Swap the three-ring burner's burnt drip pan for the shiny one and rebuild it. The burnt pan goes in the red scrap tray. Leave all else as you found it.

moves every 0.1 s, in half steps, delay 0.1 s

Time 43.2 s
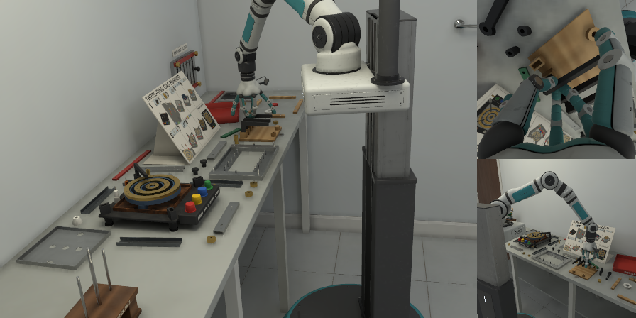C522 R499666774503600499475500403005t500490647i589471645m506508647r494508647l410471645e529528714

R501504497
hold
hold
hold
R503500498t500511494m494492495r506491494
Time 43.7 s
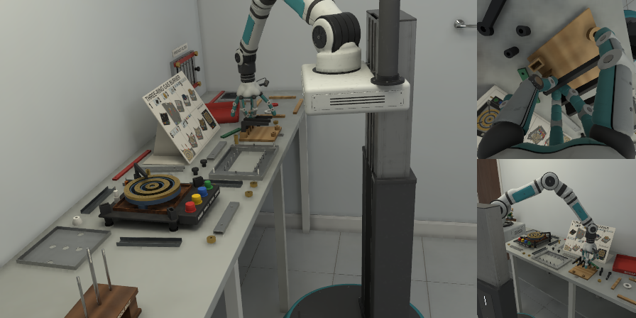C522 R498667774503600499475500403005t500490647i589471645m506508647r494508647l410471645e529529714

Rt500501500m499499500r501499500
R502502499t500499500m500501500r500501500
R501498497m500501500r499501500
R501486497t500499499m500501499
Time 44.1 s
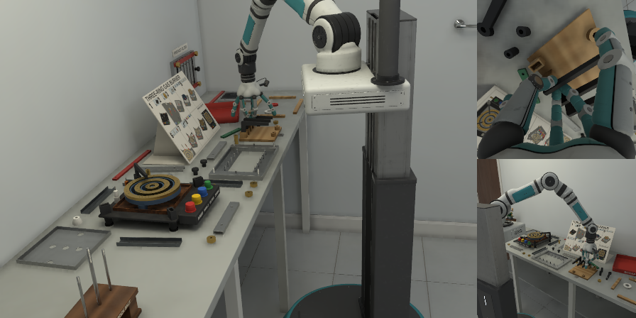C522 R499667774503600499475500403008t500488647i589471645m507510647r493510648l410471645e529529714

R501468497m501501499r499500499
R499446491t500496499m502503499r498503499
R495432480500502500500t500495500i511497494m503504500r497504500l489496494
R486440459500506500500i513496492r498504500l487496492
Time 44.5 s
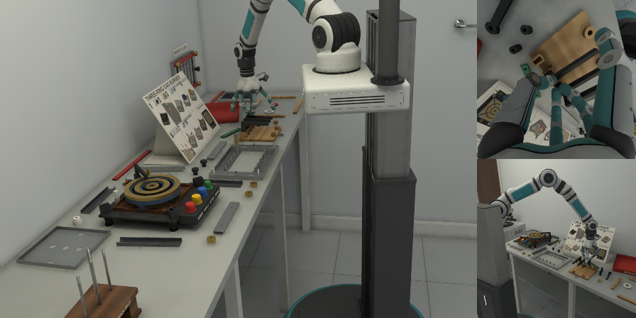C522 R498657773503600499475500403014t500485646i591470644m509512646r491512646l409470644e530521710

R479460435500510500500i517495490l484495489
R468480410500514500500i514495490l486496489
R459490391500516500500i511496492
R455494382500516500500
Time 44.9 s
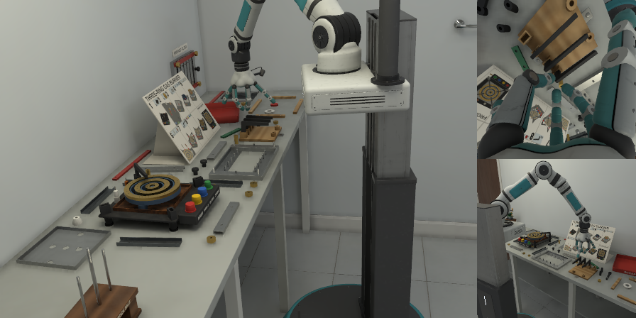C522 R491652755503600499466500406019t500483647i609464633m510514647r490514647l391465632e527512700

R454494380500518500500i504499496l496499497
R454494380498518501500
R452494381499518503500i503499497
R451494382499518503500
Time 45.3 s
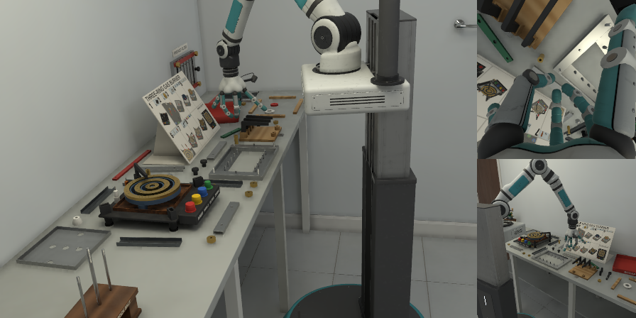C522 R482651732502600499455501411019t500482647i610464632m510514647r490514647l387464629e522507691

R446494385498518501500i503499498
R441494386498518501500i504499496
R436494389498518501500i502499498
R432494394498518501500
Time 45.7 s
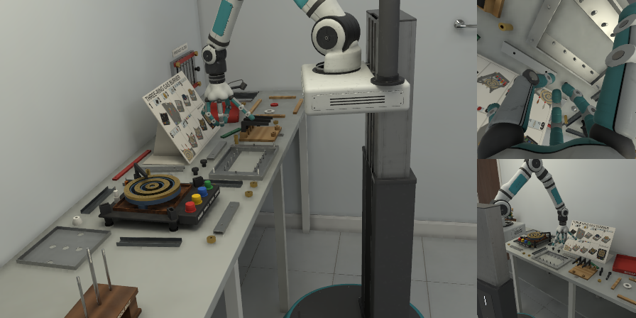C522 R469650707502600499443501418019t500482647i612464630m510514647r490514647l387464629e516503678

R429494396498518501500
R423494399501518502500
R421494403501518502500
R416494406498518501500
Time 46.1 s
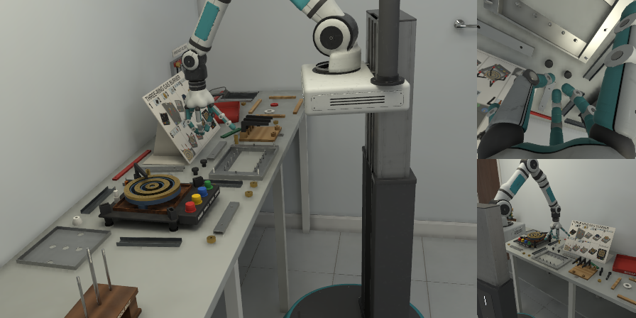C522 R452649685501600500432501426019t500482647i613463629m510514647r490514647l387464629e509504666

R412494411498518501500
R409494413499518503500
R408494416499518503500
R406494417498516501500
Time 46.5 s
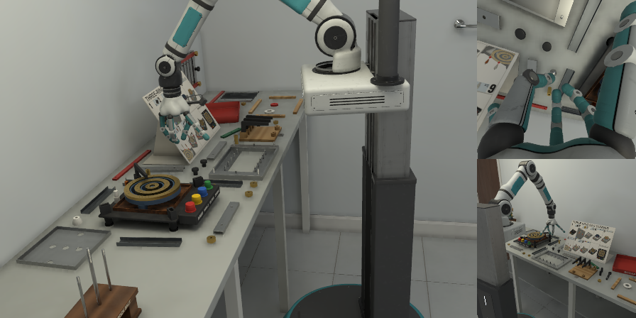C522 R430648663501600500422501438019t500482647i613463629m510514647r490514647l387464629e499511653

R407494419498516501500
R408494420499518503500
R416496425499516503500
R433504441499512503500
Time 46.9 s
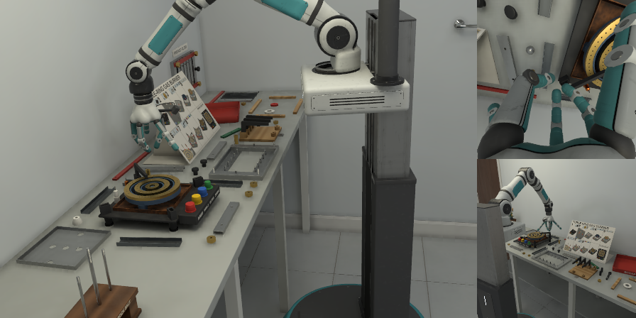C522 R412647648501600500415501447019t500482647i613463629m510514647r490514647l387464629e492519647

R453514458498508501500
R476522480498504501500
R491526494
R500516500501502502500
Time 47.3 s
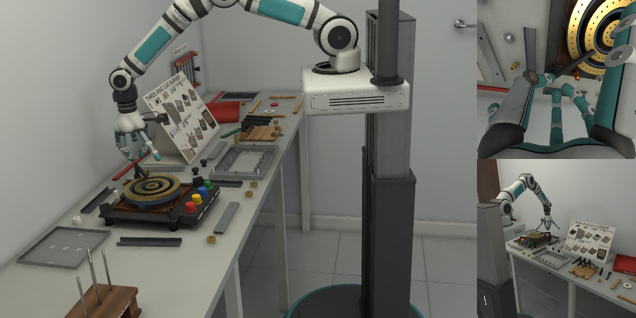C522 R403652639501600500413500451019t500482647i613463629m510514647r490514647l387464629e486530642

R501504502
hold
hold
hold
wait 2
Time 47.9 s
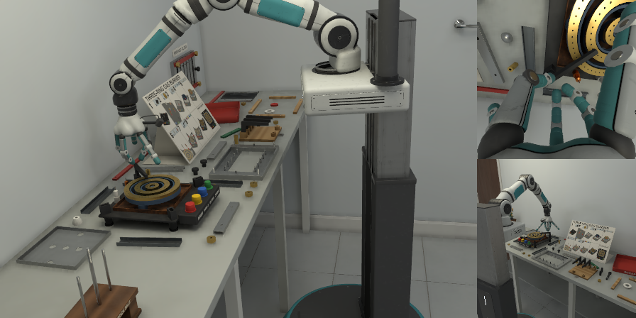C522 R403653639500600500412500452019t500482647i613463629m510514647r490514647l387464629e486530642

R503498505
hold
hold
hold
R504512502
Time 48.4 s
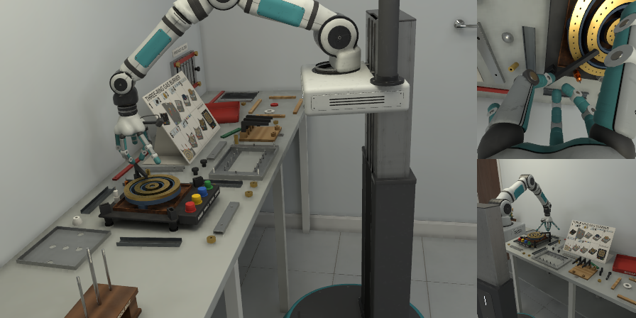C522 R403653640500600500412500452019t500482647i613463629m510514647r490514647l387464629e486530642

R504526502
R504532502
R501526502t500502500m499498500r501498500
R503514501t500505500m497496500r503496500
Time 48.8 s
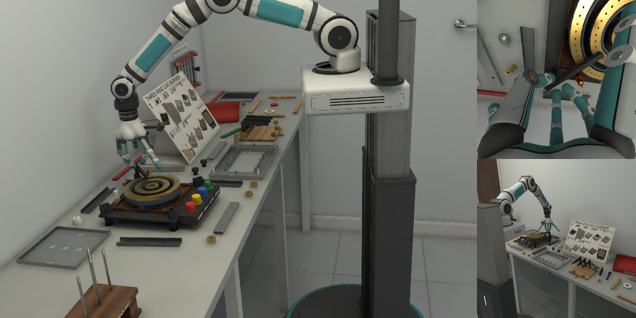C522 R403658640500600500412500452019t500482647i613463629m510514647r490514647l387464629e484533642

R503502501t500505500
Rt500506500m496495500r503495500
Rt500506500m496495500r503495500
Rt500506500m496495500r503495500
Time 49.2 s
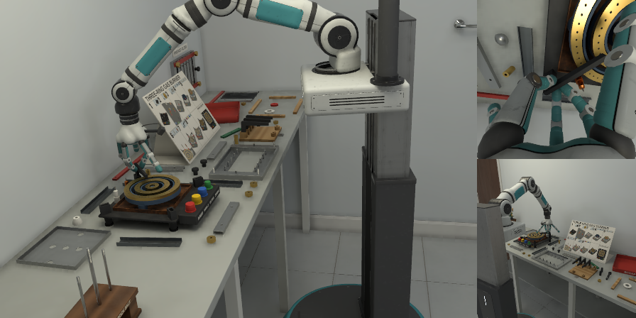C522 R403660640500600500412500452010t500487647i613463629m508511647r492511647l387464629e484534642

Rt500504497m497496497r503496497
Rt500511492i497501502m493491492r507491492l504501503
Rt500518487i494502505m490486488r511486488l506502505
Rt500520486i494502505m489486488r511486488l506502505
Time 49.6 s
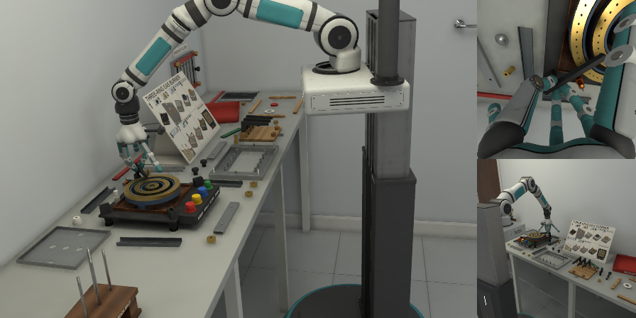C522 R403660640500600500412500452006t500489647i611464631m506509647r493509647l389464631e484535642

R501494502t500519487i494502505m490486489l506502505
R501482502i494502505r510486489l506502505
R502466503i494502505l506502505
R504452502i494502504l506502504
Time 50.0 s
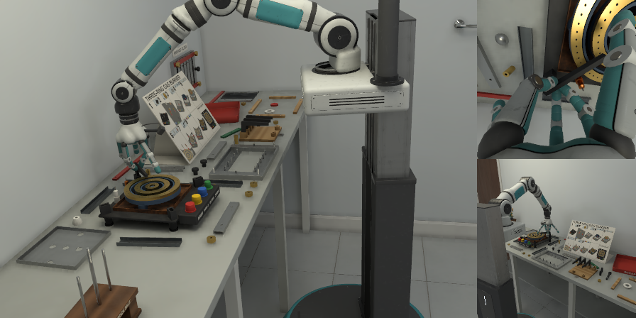C522 R403658640500600500412500452005t500490646i604466637m506508647r494508646l396466637e485532642

R505444504i494502504l506502504
R511440510500498500500i494502504l506502504
R524442523499494498500i494503504l507502504
R545458543499492498500
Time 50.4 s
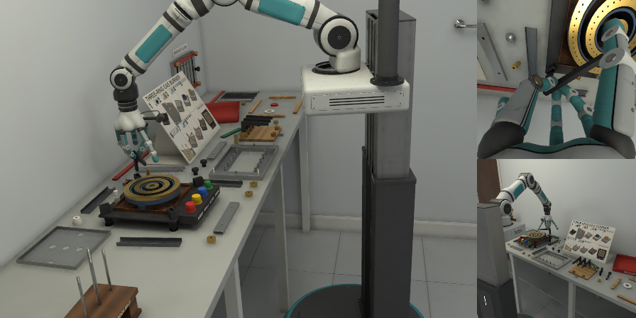C522 R404648641500600500413500452005t500490646i598468641m506508647r494508646l402468641e488526642

R565476559500490500500
R581488574500486500500l503501501
R590492585500484500500
R595496589499484498500i499500500l503501501
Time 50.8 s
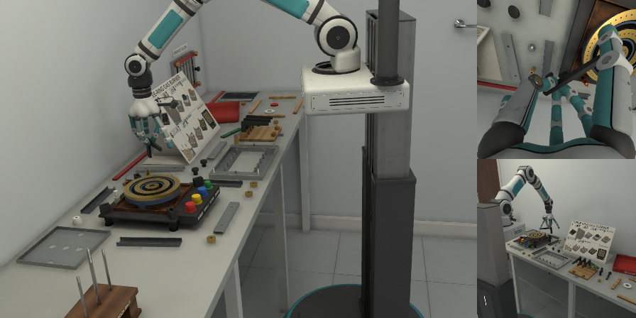C522 R419642654500600500418500443005t500490646i594470644m506508647r494508646l408470644e498512650

R597496588499484498500
R594496588499484498500
R594496590500482500500i497500501
R590496592502482499500
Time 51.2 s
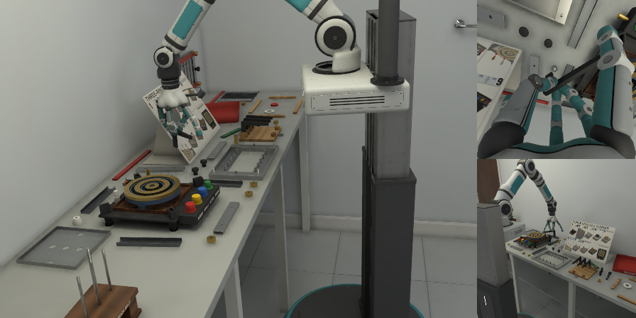C522 R436642671500600499424500435005t500490646i593470644m506508647r494508646l410471645e505505657

R587494595501484497500
R584494598501484497500
R581496600500484500500
R578496603500482500500
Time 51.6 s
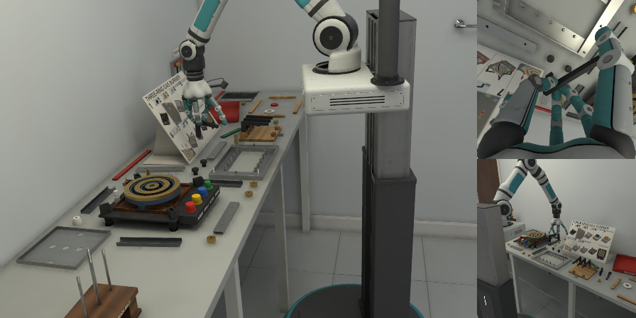C522 R457641694501600499434500425005t500490646i590470645m506508647r494508646l410471645e516499669

R574496605501482497500
R569494608501484497500
R564496611502484499500
R561496613502482499500
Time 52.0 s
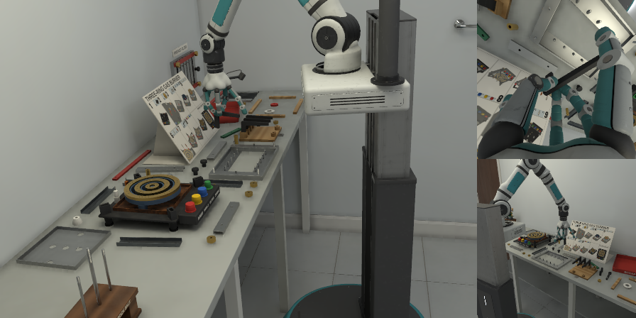C522 R473641717501600498444499417005t500490646i590470645m506508647r494508646l410471645e523499680

R557496615502482499500
R553494616502484499500
R551494617502484499500
R549496618502484499500
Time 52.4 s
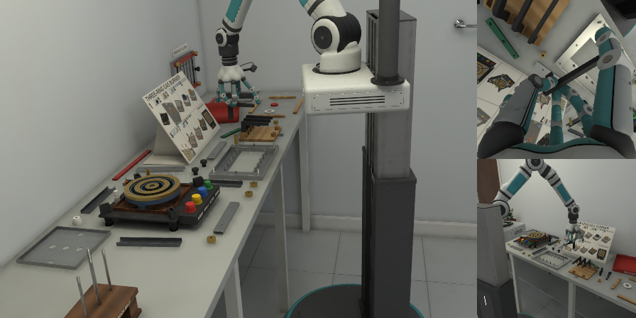C522 R485640742502600499456500410005t500490646i590470645m506508647r494508646l410471645e528503691

R547496617502484499500
R547496617502484499500
R546502613502484499500
R541520597500486500500
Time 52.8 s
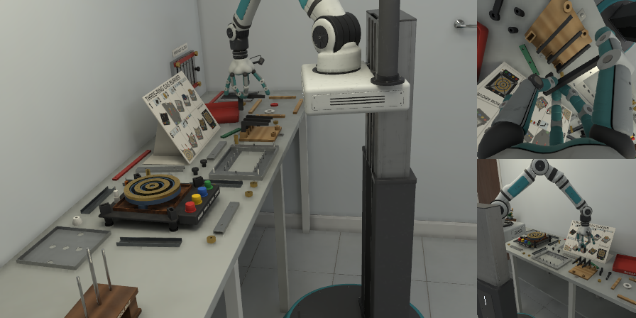C522 R495640768502600499467500406005t500490646i590470645m506508647r494508646l410471645e533512704

R532540574500490500500
R522562550502492499500
R513574529
R506564510
